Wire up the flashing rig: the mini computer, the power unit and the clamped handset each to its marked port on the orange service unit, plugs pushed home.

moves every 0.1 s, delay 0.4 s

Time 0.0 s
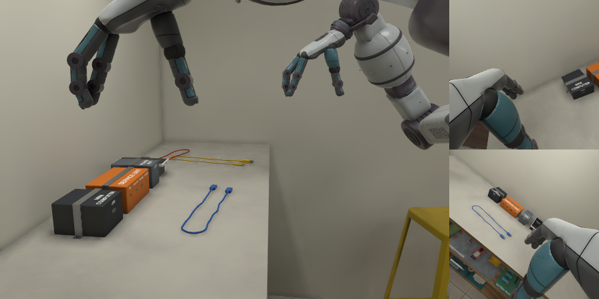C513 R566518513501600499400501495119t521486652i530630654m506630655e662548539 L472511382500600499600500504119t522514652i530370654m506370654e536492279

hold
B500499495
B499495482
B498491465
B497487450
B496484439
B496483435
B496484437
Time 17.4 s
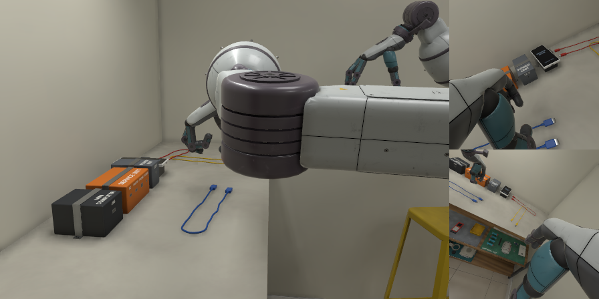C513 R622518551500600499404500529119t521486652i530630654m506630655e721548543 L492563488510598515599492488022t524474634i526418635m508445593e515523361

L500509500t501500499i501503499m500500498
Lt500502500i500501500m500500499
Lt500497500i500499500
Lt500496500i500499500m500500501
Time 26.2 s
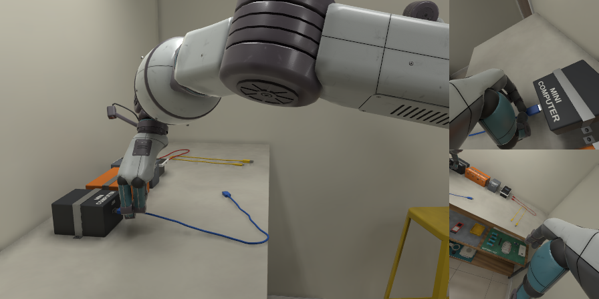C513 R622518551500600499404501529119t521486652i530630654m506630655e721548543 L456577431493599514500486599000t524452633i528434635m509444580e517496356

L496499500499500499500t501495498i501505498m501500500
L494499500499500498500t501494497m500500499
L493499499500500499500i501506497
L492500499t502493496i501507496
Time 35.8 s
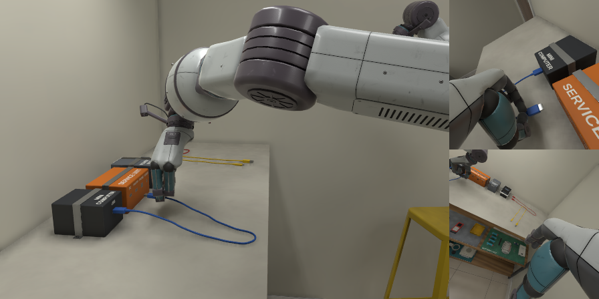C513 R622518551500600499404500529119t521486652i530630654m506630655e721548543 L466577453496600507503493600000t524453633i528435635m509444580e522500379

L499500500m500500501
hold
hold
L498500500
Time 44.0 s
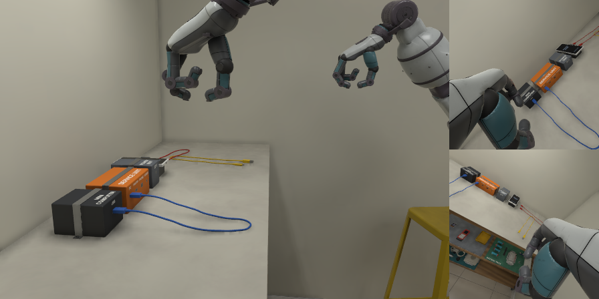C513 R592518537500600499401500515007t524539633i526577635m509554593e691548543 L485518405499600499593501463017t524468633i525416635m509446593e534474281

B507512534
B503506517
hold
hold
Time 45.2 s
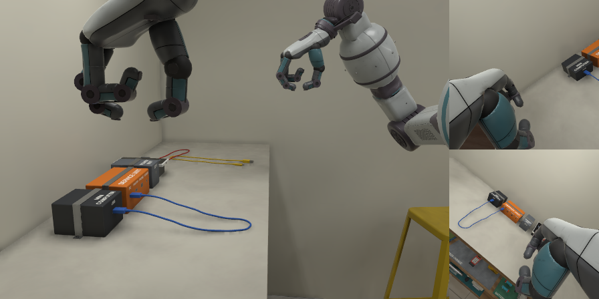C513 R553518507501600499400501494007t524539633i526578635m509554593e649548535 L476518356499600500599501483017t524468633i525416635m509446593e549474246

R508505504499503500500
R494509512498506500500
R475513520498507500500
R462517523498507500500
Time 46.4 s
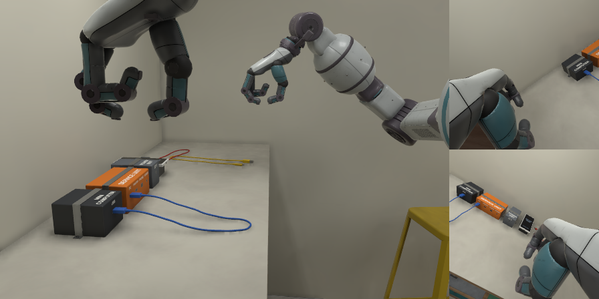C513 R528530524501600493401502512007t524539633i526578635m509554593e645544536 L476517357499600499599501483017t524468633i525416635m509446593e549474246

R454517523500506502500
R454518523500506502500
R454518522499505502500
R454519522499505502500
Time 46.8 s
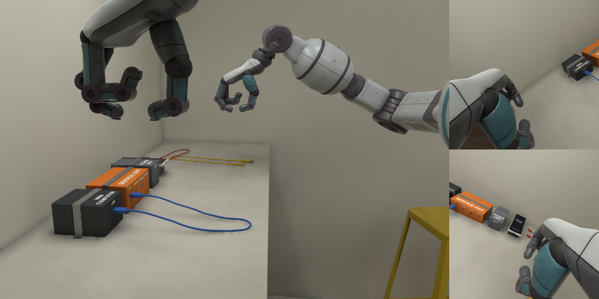C513 R506538535500599489402502522007t524539633i526578635m509554593e634534538 L476518357499600499599501483017t524468633i525416635m509446593e549474246

R453520522499506502500
R454521521499506502500
R455522521500506502500
R456524521500506502500
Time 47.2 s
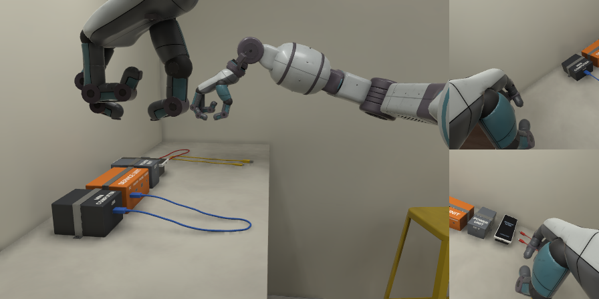C513 R489545544498599488404502529007t524539633i526578635m509554593e625526539 L476517357499600499599501483017t524468633i525416635m509446593e549474246

R456526519499506502500
R458531517499506502500e460490489
R462535516500506502500
R470538512500505502500
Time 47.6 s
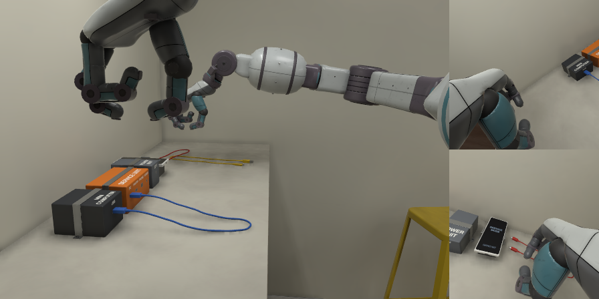C513 R469554553497599486407502537007t524539633i526578635m509554593e610515537 L476518357499600499599501483017t524468633i525416635m509446593e549474246

R477534507
R486528504
R492520502501501502500
R496510501
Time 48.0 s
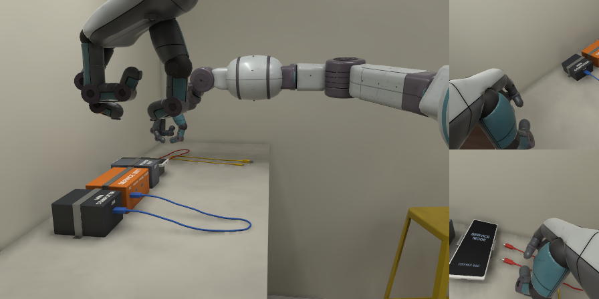C513 R452568561494599484410502544007t524539633i526578635m509554593e592510532 L476518357499600499599501483017t524468633i525416635m509446593e549474246

hold
hold
hold
hold
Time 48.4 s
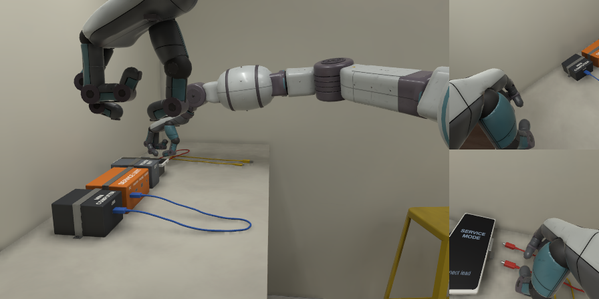C513 R446579563493598484411501546007t524539633i526578635m509554593e583511529 L476518357499600499599501483017t524468633i525416635m509446593e549474246

R500504499
R500509497
R499512497
R499513498499500499500
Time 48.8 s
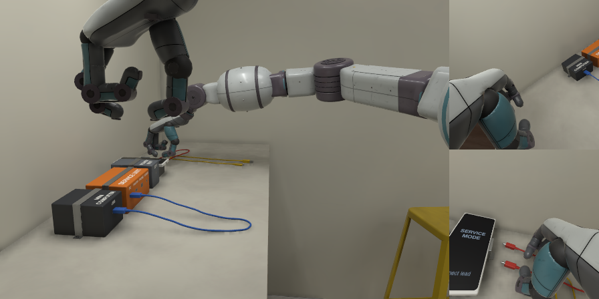C513 R446579562492599485411500546007t524539633i526578635m509554593e583511529 L476518356499600499599501483017t524468633i525416635m509446593e549474246

R500512499
R500510500
R500506500
R500503500
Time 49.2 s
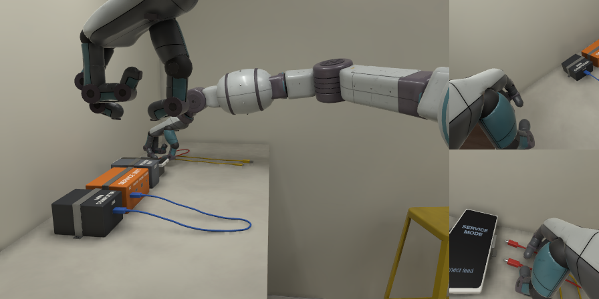C513 R446583561492598485411500546007t524539633i526578635m509554593e583512529 L476518357499600499599501483017t524468633i525416635m509446593e549474246

hold
R500502500
hold
hold
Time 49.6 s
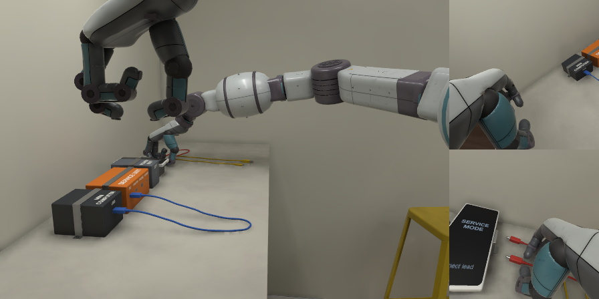C513 R446586561493598484411501546007t524539633i526578635m509554593e582513529 L476518357499600499599501483017t524468633i525416635m509446593e549474246

Rt500503500i500497500
Rt500504500i500495500
hold
Rt500503500i501495500
Rt500503500i501495500
hold
R500502500t500503501i500496501
Rt500503501i500496501
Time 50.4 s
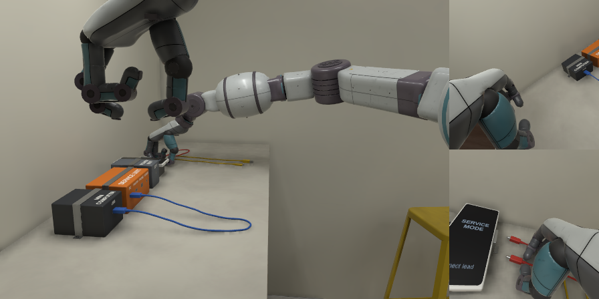C513 R446586561493598484411501546001t524543633i527573635m509554593e581513528 L476518356499600499599501483017t524468633i525416635m509446593e549474246

Rt500499500i500499500
Rt501503498i501496497m500500498
Rt501507497i502493496m500499496
Ri501493497
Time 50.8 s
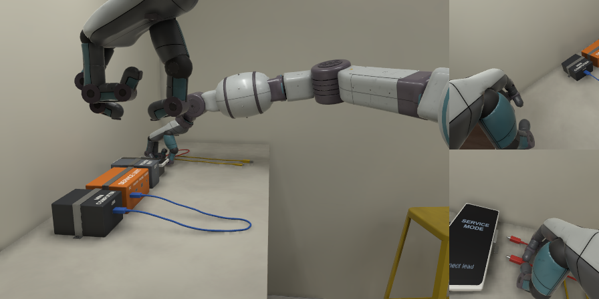C513 R446586561493598484411501546000t524545633i528568635m509554593e581513528 L476517356499600499599501483017t524468633i525416635m509446593e549474246

R502499500t500504499i500496499m500500496
R504494499t500503499i500497499m500500496
R509488498500497500500
R517484496500493501500i501496498m500500497
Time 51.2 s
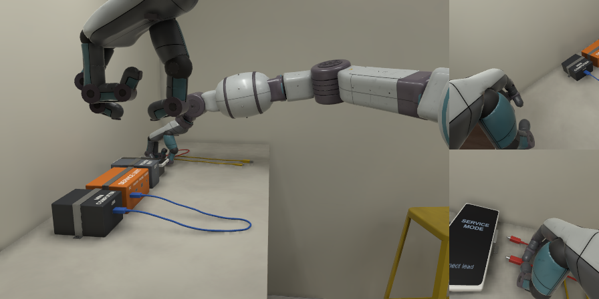C513 R446586561493598484411501546000t525547632i528566635m509554590e581513528 L476518357499600499599501483017t524468633i525416635m509446593e549474246

R527486494500489500500m500501497
R535490492500486500500m500501497
R540493490499484500500m500501497
R542496489499483499500t501505498i501495497m500501497
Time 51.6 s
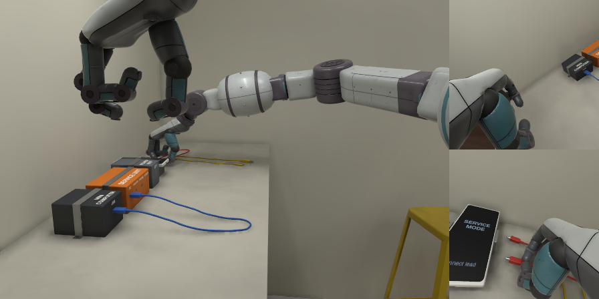C513 R448584561493598484411501545000t524547633i528566636m509554586e584512530 L476518357499600499599500483017t524468633i525416635m509446593e549474246

R542498489499484499500
R542500488499484499500t501506498i501494497
R542502488499483499500t500504498i500496498
R540504489499483500500t500503499m500499502
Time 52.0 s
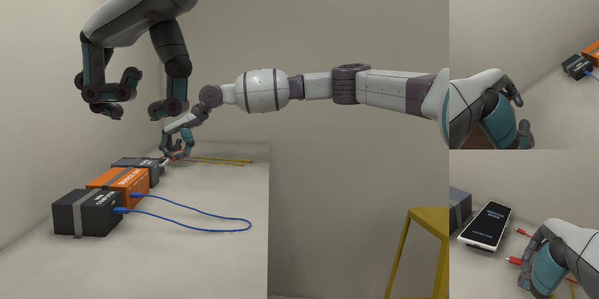C513 R462579557495599484404500527000t524547633i528566635m509555582e600515535 L476518357499600500599501483017t524468633i525416635m509446593e549474246

R534508491498485499500m500499503
R524512494498488499500m500499504
R514513496499492499500
R506511498499496499500m500500502
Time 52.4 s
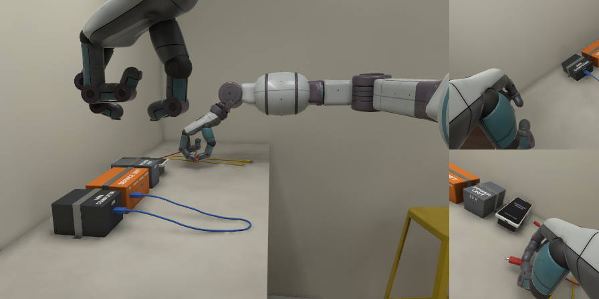C513 R480579552500599484400500502000t524547633i528566635m509556580e617522538 L476518357499600500599501483017t524468633i525416635m509446593e549474246

R502508499
Rm500500498
hold
Rm500501497
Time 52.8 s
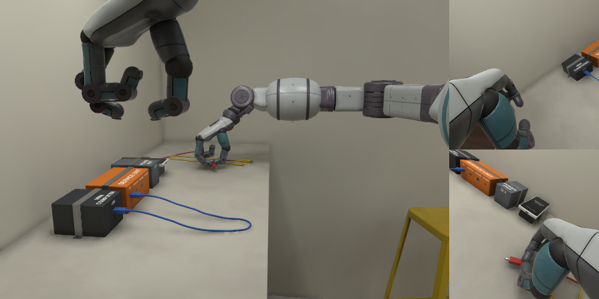C513 R492584549503599483401500484000t524547633i528566635m509554584e625526539 L476517357499600500599501483017t524468633i525416635m509446593e549474246

hold
Rt501503499i501498499
Rt501499499i500503499m500500503
Rt500494500i499509500m500499509
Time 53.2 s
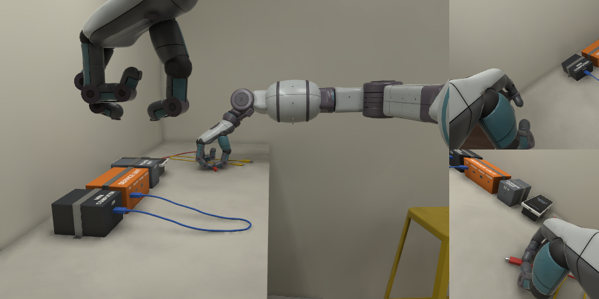C513 R492586548503598482401500483000t524547633i528566635m509555583e624526539 L476518357499600499599501483017t524468633i525416635m509446593e549474246

Rt500493500i498510500m500499510
Ri499508500
Rt500497500m499500503
hold
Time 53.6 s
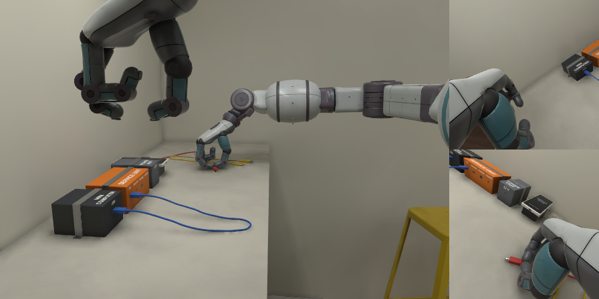C513 R492586548503598482401500483000t524546633i528568635m509555583e624526539 L476518357499600499599501483017t524468633i525416635m509446593e549474246

Rm500500501
R500499500
hold
R500499500
R500498500
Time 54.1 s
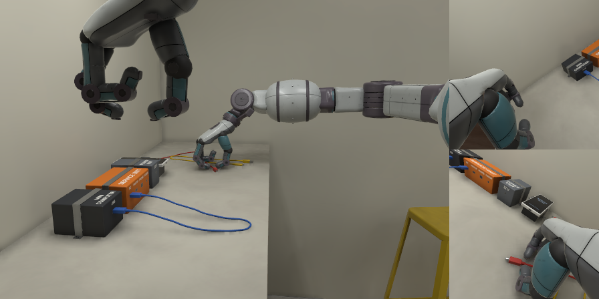C513 R492586548503598482401500483006t524539633i527577635m508554593e624526539 L476518357499600499599501483017t524468633i525416635m509446593e549474246

R500492501
R499484501500501500500
R493478502500505500500
R483475504501510500500
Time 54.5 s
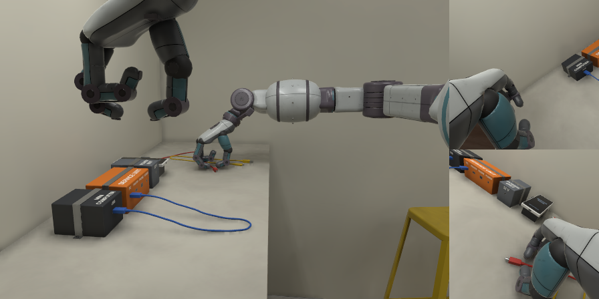C513 R492585548503598482401500483007t524539633i527577635m509554593e624526539 L476518357499600499599501483017t524468633i525416635m509446593e549474246

R475479506501514500500
R469486508500515500500
R465493510500516500500
R462496510501517500500
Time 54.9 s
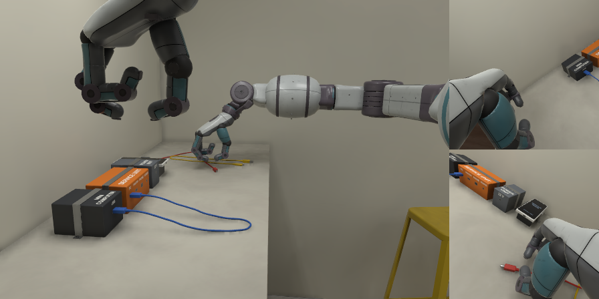C513 R489576550502598482400500491007t524539633i527577635m509554593e623525539 L476517357499600499599501483017t524468633i525416635m509446593e549474246

R461498510501517501500
R460499510501517501500e467488494
R460500510501517501500e465490492
R460502510501516501500e463490490
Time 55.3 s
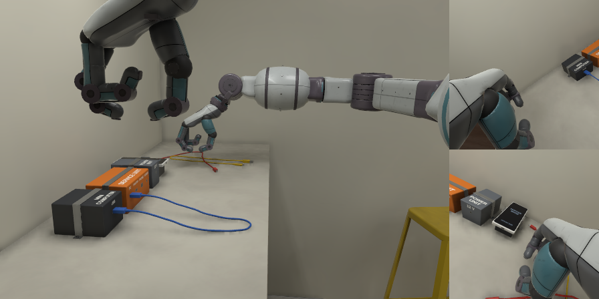C513 R476572553499598482401501512007t524539633i527577635m509554593e615520538 L476518357499600499599501483017t524468633i525416635m509446593e549474246

R460504510501516501500e462488487
R460507510501517500500e458490484
R463510508502515500500
R468514506502512501500
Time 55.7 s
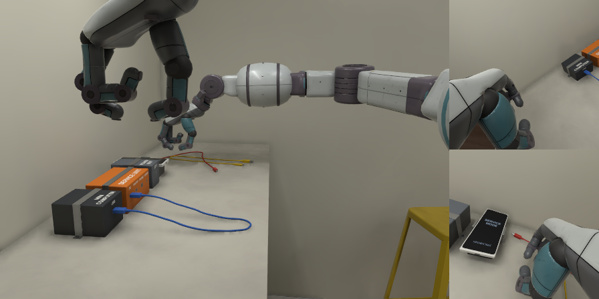C513 R459572558494598482407501537007t524539633i527577635m509554593e600514535 L476517357499600499599501483017t524468633i525416635m509446593e549475246

R476513504501509501500
R485511503
R492507502
hold
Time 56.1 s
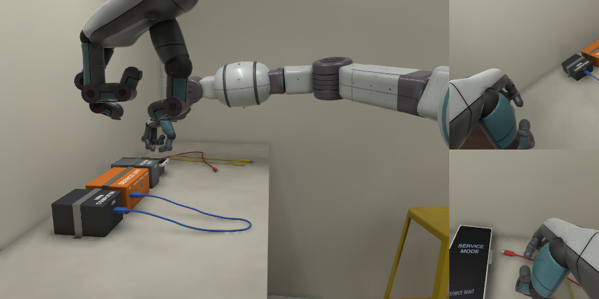C513 R442575562491598484417502556007t524539633i527577635m509554593e582510528 L476518356499600499599501483017t524468633i525416635m509446593e549474246

R499501500
hold
hold
R498504499
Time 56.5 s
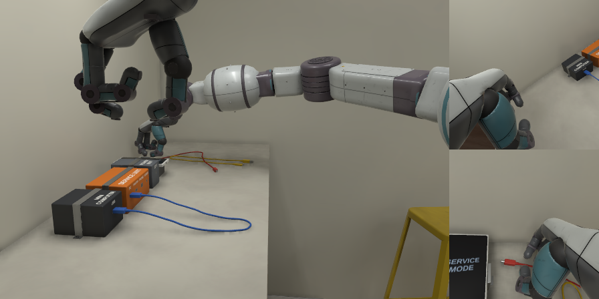C513 R436579563490598485421501561007t524539633i527577635m509554593e572510524 L476518357499600499599501483017t524468633i525416635m509446593e549474246

R497508497501500500500
R496512497
R496513498
R498513499
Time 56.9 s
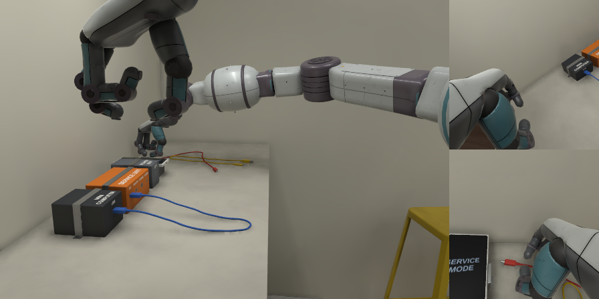C513 R436579563490598485421501561007t524539633i527577635m509554593e572510524 L476518357499600499599501483017t524468633i525416635m509446593e549474246

R500510500
R500506500
R500504500
hold
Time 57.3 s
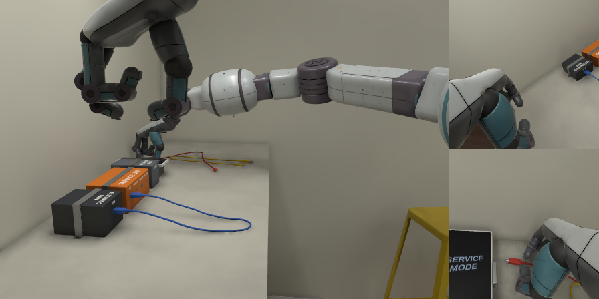C513 R435584562490599486421500561007t524539633i527577635m509554593e570512523 L476518356499600499599501483017t524468633i525416635m509446593e549474246

hold
hold
Rt500501501i500499501
Rt500504501i500496501
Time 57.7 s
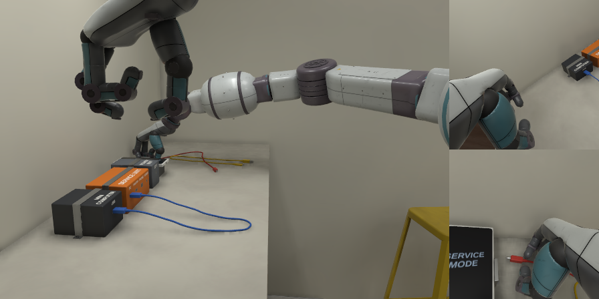C513 R435586561490599486421500561006t524539633i527577635m509554593e570513522 L476517356499600499599501483017t524468633i525416635m509446593e549474246

Ri500495500
Rt500504500i500495500
Rt500503500i501495500
Ri501495500
Rt500503500i501495500
Rt500503500i500495500
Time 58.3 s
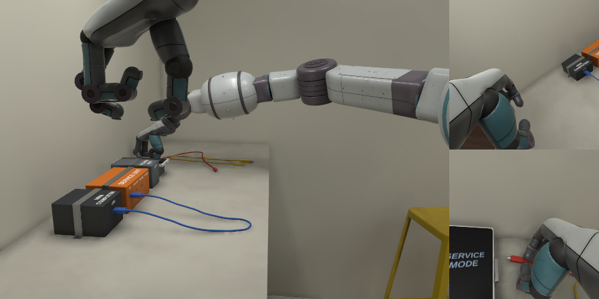C513 R434586561490599486421500561000t524543633i527573635m509554593e570513522 L476518356499600499599501483017t524468633i525416635m509446593e549474246

Rt500501499i500498499m500500499
Rt501505498i501495497m500500497
Rt501503499i501497498m500499496
Rt500503499m500500496
